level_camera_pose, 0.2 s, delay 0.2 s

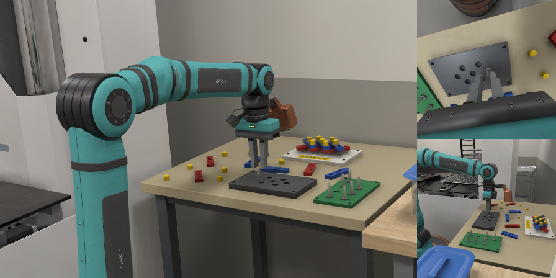R 95 489 1589, 0 100 0, -81 0 59, 18. Camera 549, -2 25 97, 100 8 0
R524622647500600500419500559018

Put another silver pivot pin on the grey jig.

R540617631500600500419500559018
